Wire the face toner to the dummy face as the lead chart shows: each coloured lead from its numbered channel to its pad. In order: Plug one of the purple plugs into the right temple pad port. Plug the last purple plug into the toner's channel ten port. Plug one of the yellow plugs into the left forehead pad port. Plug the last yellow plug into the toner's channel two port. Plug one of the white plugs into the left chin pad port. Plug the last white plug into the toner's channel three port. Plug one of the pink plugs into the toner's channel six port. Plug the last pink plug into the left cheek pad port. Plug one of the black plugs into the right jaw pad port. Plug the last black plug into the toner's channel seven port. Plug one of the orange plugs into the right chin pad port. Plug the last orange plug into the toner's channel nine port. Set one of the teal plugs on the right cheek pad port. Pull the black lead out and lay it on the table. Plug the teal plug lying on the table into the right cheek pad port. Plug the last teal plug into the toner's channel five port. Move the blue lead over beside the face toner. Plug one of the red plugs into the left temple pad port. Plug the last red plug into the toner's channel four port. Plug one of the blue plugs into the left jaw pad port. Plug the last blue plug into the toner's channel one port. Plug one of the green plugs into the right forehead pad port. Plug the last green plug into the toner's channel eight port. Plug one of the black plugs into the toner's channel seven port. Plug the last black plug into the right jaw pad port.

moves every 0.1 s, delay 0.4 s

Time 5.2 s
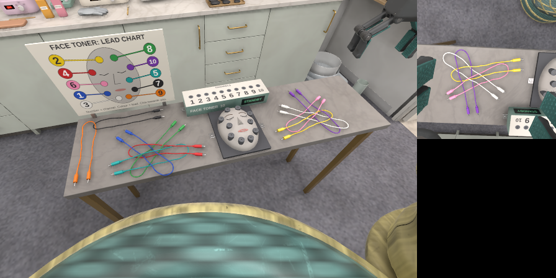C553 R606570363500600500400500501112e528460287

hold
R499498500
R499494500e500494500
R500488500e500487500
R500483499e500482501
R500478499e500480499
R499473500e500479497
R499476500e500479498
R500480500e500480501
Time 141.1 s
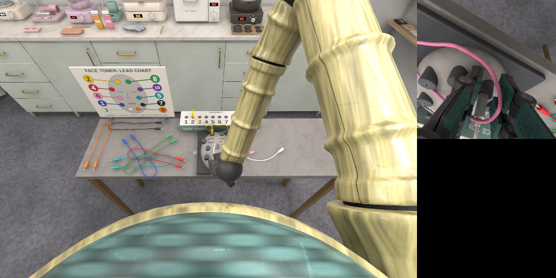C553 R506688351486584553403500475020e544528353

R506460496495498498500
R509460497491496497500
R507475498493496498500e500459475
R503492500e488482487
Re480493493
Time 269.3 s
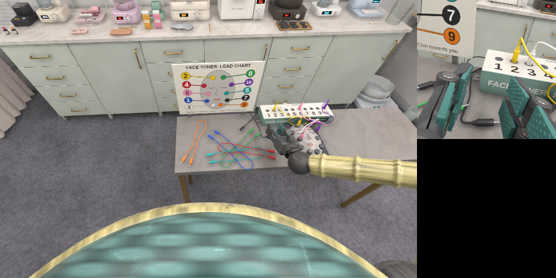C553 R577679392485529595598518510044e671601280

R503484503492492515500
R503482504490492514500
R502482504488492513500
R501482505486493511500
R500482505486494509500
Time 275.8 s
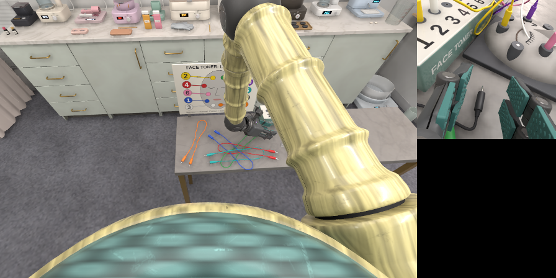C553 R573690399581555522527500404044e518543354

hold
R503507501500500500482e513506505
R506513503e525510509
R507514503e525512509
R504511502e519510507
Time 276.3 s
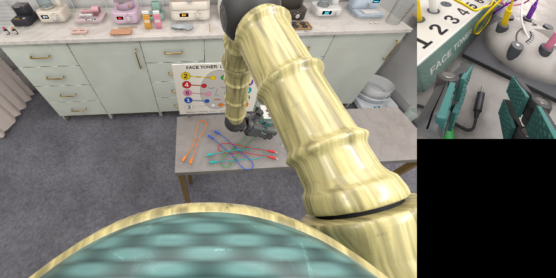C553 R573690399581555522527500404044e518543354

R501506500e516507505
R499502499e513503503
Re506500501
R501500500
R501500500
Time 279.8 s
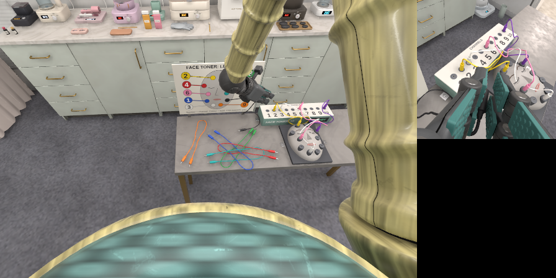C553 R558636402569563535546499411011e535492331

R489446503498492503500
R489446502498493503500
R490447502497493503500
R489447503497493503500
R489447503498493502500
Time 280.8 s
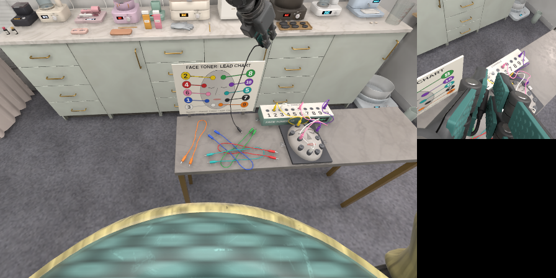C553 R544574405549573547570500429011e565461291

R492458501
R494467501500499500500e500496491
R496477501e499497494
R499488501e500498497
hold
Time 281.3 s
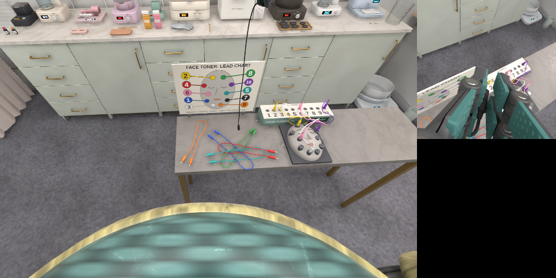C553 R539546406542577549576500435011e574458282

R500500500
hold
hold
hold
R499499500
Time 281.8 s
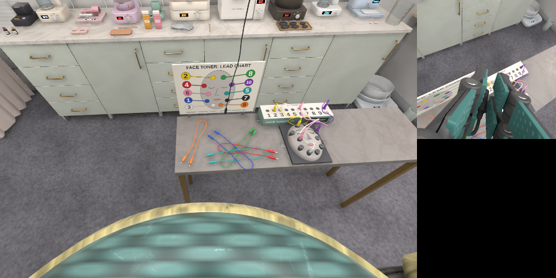C553 R538538406542577549576500435011e574457281

hold
hold
hold
hold
hold
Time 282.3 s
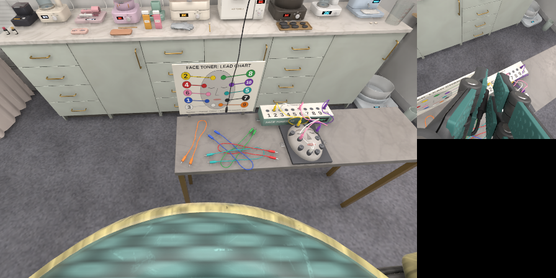C553 R538538406542576549576500435011e574457281

hold
hold
hold
hold
hold
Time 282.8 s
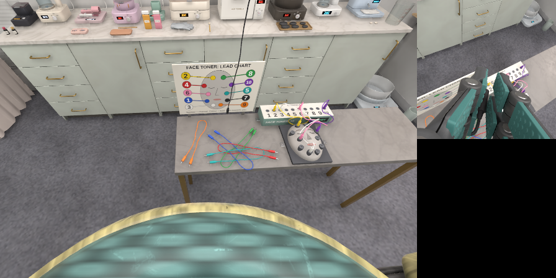C553 R538538406542576549576500435011e574457281

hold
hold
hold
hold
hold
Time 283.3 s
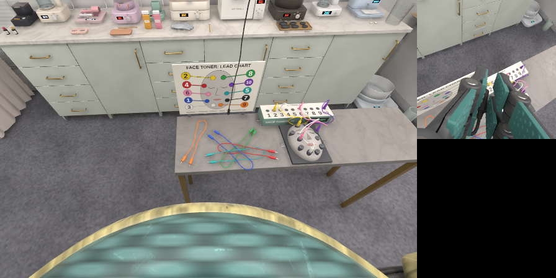C553 R538538406542576549576500435011e574457281

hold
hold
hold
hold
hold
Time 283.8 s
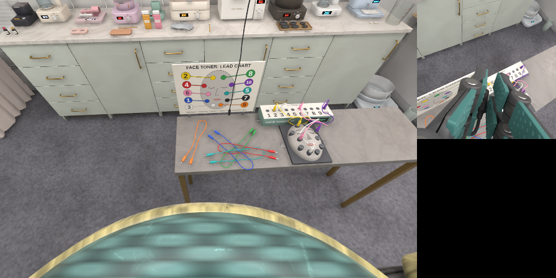C553 R538538406542576549576500435011e574457281

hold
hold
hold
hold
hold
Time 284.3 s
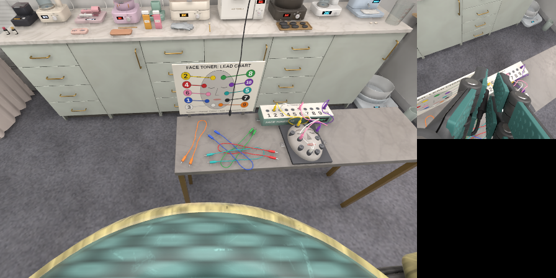C553 R538538406542576549576500435011e574457281

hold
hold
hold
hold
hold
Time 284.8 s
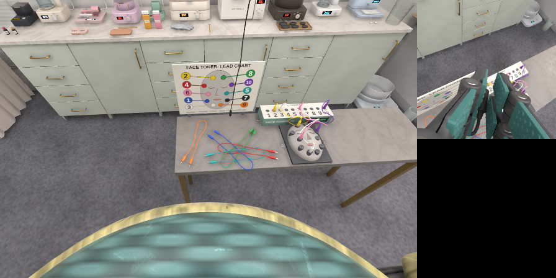C553 R538538406542576549576500435011e574457281

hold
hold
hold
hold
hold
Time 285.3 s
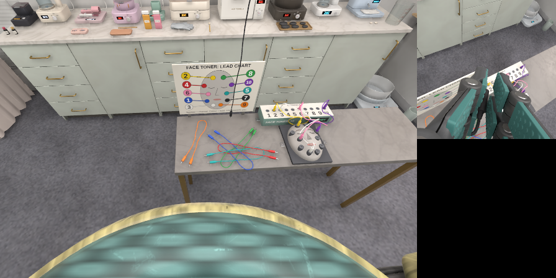C553 R538538406542576549576500435011e574457281

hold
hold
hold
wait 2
R497511504498500500500
R495524510497500501500
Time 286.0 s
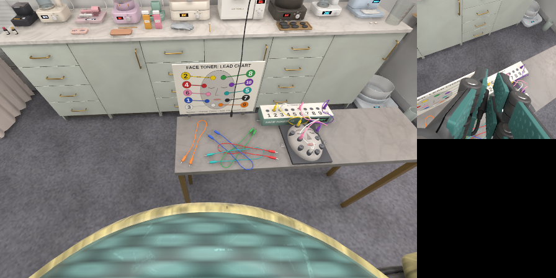C553 R538538406542576549576500435011e574457281

R493537517496501503500
R494544520496502505500
R495548519497504508500
R497548517498505511500
R505547512499507513500
R514546508499509514500
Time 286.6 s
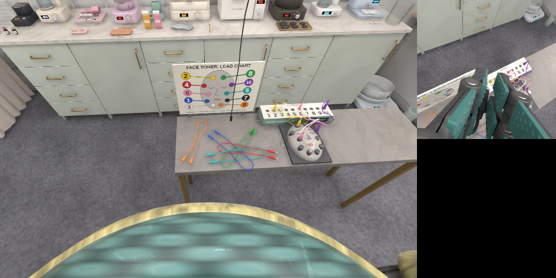C553 R536549411540580545576499434011e572462292

R523541502500510515500
R530535496500512515500e533512503
R534528491500513514500
R535524487501513513500
R535522486501513513500
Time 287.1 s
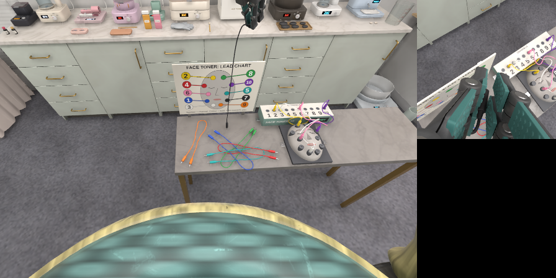C553 R539576418527589537565512425011e582472305

R535521486500513513500
R534522485500513513500
R532522484500513512500
R530522483500514512500
R529522482500514512500
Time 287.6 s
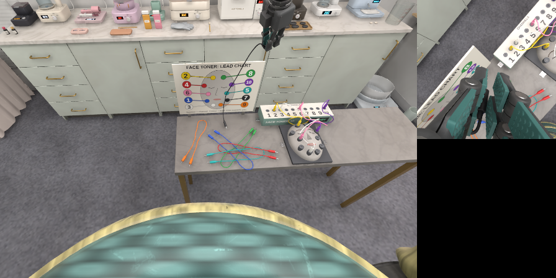C553 R555589413513593535542526413011e597476302

R528523482499514511500
R527522482499514511500
R526523482500515511500
R526522483500515511500
R524522483499514510500
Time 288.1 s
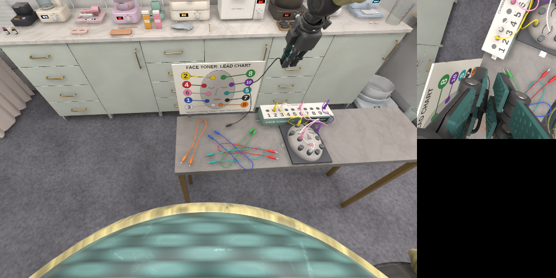C553 R573602404499594534512534407011e617482295

R524522484499514510500
R524522484500515510500
R524521484500515510500
R524521484500515510500
R524521485500516509500
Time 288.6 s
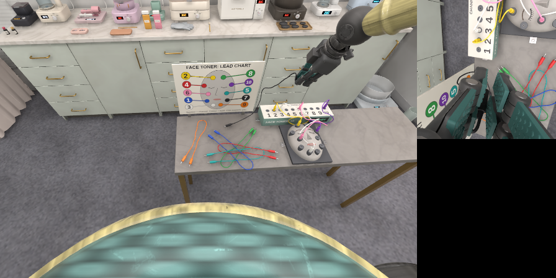C553 R587615395489593535479532408011e630488287

R524521487500516509500
R523522487500516509500
R523522487501516508500
R523521487501516508500
R525521487501516508500
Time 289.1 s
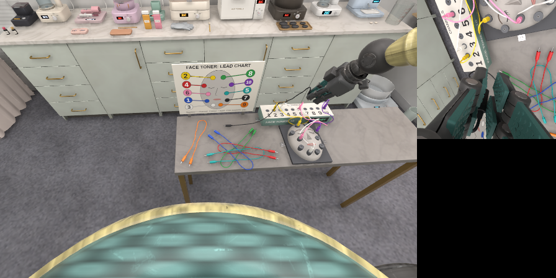C553 R602628385481590540445524420011e641494279

R526522487501517508500
R528525487500517508500
R530528487499516507500
R533532487499515505500
R533534487499514503500
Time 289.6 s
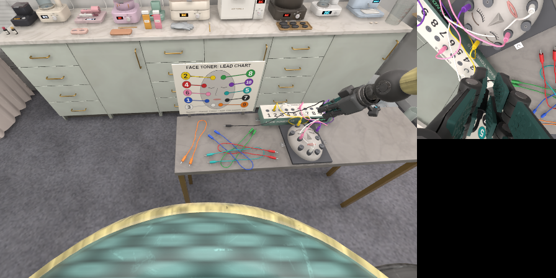C553 R614639379480586547422515439011e646497277

R522536490498510503500
R512534494498506503500
R505528497499503502500
R501521499500501501500e509519505
R499511499e506512502
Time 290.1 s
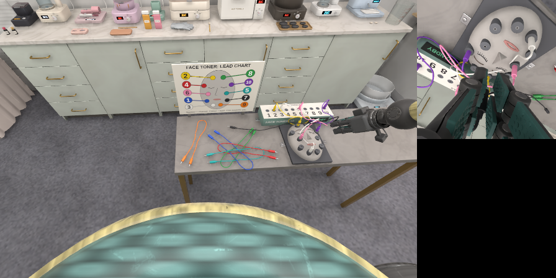C553 R632658371484584552406503466011e653509279

Re502504500
R498498500
hold
hold
hold
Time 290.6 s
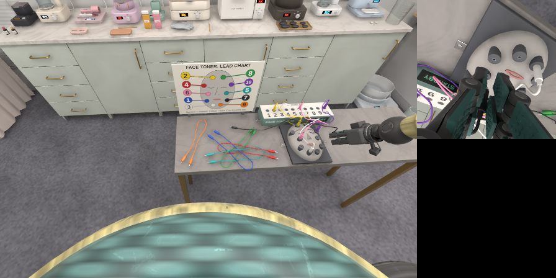C553 R634669370484584551405500470011e657517281

hold
R497504501
R494510502e498506512
R495517502e499511515
R498521500e501515514
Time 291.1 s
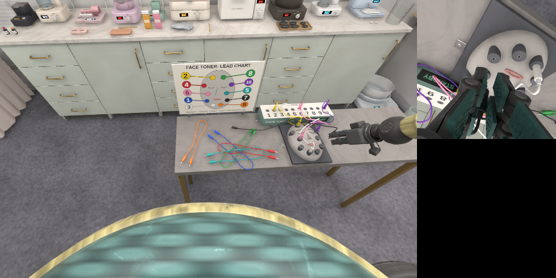C553 R634669370484584551405500470011e657517281

R499520499e502515510
R500515499e501512508
R499511500e501509506
R499509500e501507505
R499508500e501507505
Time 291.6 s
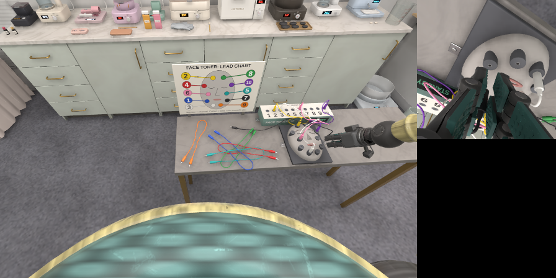C553 R632678371484584551405500470011e657523288

R499507499e501506504
R500507498e500505504
Re499502503
R500507499498500500500
hold
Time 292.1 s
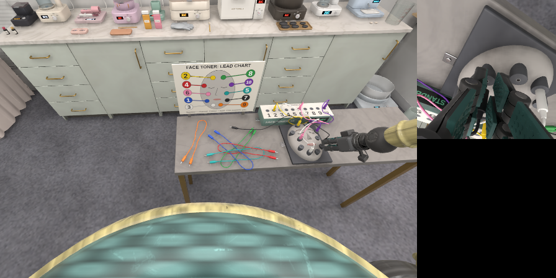C553 R632683371484584552405501470011e658527290

R500505499
R500501499
R500496499
R500495498
hold
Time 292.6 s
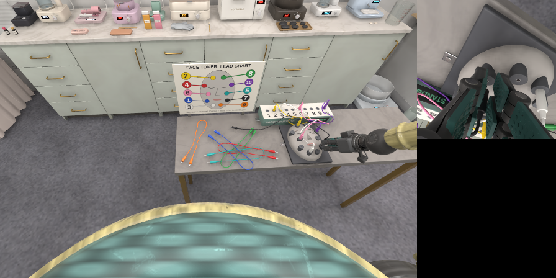C553 R632683371484583554405501470011e659527290

R499500498
R500504499
R501505500
R500504500
hold
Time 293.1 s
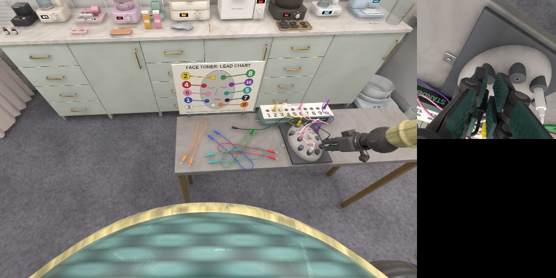C553 R632681370484584552405500470011e657525290

hold
hold
R499505499e498501505
R499509499e499506507
R499510499e500507506
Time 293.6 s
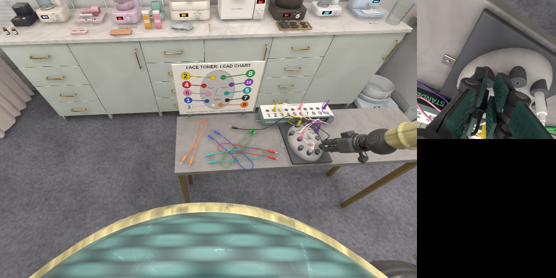C553 R632683370484584552405500470011e658527290

R499509499e500507505
R499509499e499505505
R499506500e498503505
R499501500e498498502
R499498500498500500500e497496502
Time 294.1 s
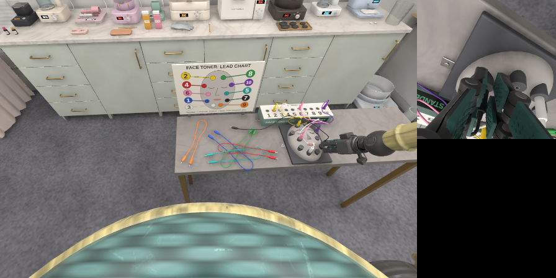C553 R633685370484583553405501470011e658529291

R499497500e498496501
Re499498501
hold
R500498499
hold
